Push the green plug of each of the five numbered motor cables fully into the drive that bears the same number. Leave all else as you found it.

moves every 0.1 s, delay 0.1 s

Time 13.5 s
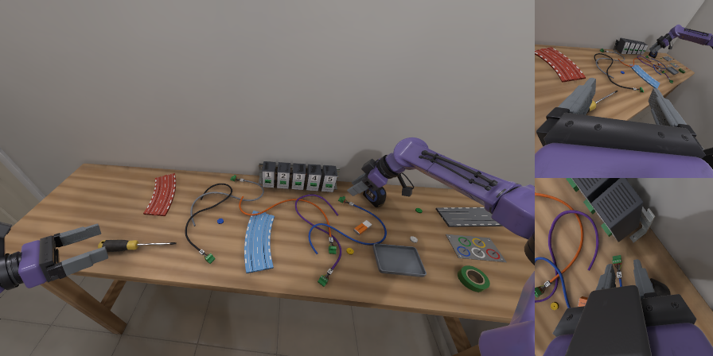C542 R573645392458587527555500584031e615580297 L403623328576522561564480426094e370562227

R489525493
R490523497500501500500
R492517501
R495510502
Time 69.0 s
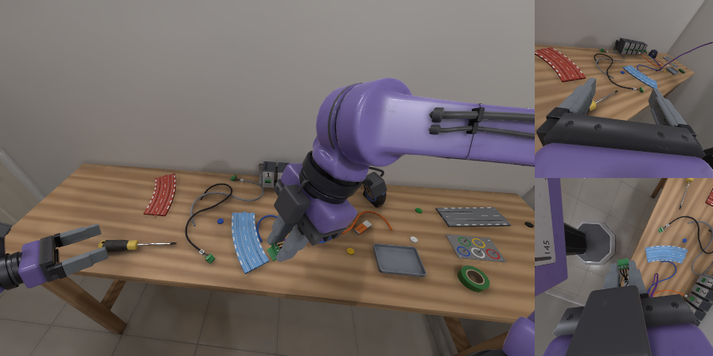C542 R505581300464593493456489589019e607542289 L403623328576522561564480426094e370562227

hold
hold
hold
hold
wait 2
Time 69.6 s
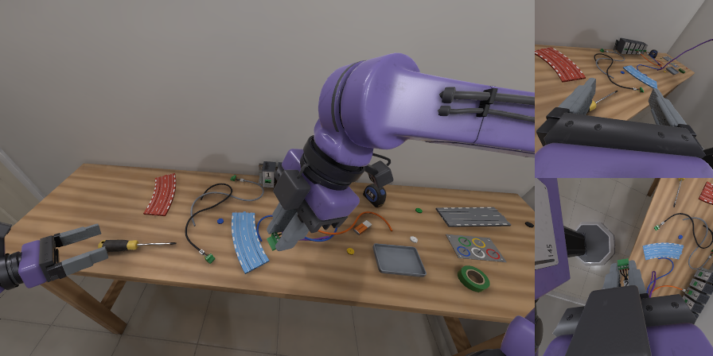C542 R505579300464593494458489590019e606541289 L403623328576522561564480426094e370562227

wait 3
R500501500501501500500
R498506503501505500500
R496512506502510499500
R493517510503515498500
R492520511504518498500
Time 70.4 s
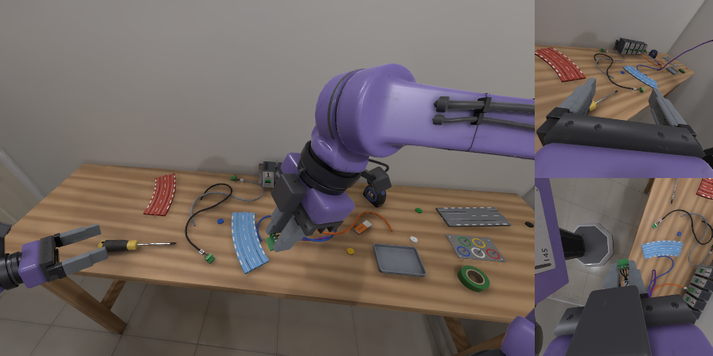C542 R504583302465594499466488593019e605540289 L403623328576522561564480426094e370562227

R491522512504519498500
R492522512504519498500
R493520513503519497500
R494516514502519498500e486491505
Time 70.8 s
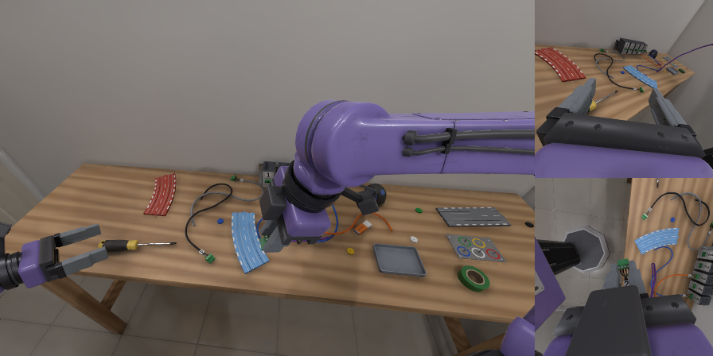C542 R501590306469594511488485598019e601536289 L403623328576522561564480426094e370562227

R494512517501519499500e487496509
R495508518500519500500e489498509
R496505520499519501500
R496504520499519502500
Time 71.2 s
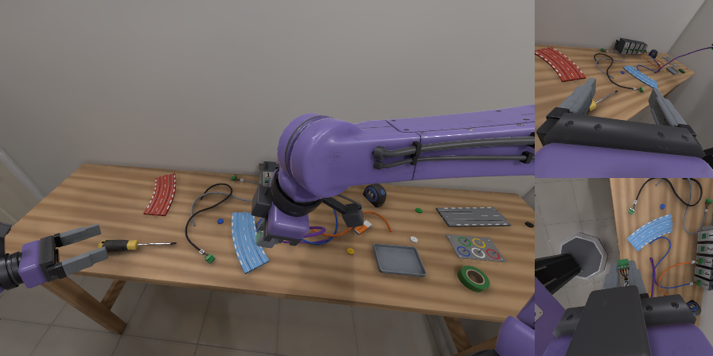C542 R499594312473595517510485598019e597534292 L403623328576522561564480426094e370562227

R496503520499519502500
R496502520499520502500
R496502520499520502500
R496502520499519502500
